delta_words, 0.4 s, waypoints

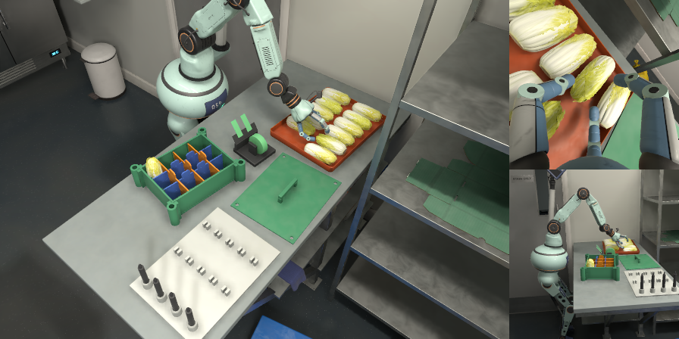R 266 1073 1179, 69 66 -31, -35 -7 -94, 66, tips 0 -41 147, 36 21 146, -36 20 147. Base. Camera 1152, 0 74 67, 100 -1 0

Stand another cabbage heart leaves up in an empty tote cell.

R right 19 down 35 near 9 ccw 1 open 1t500500500i500500500m500500500 B500500500
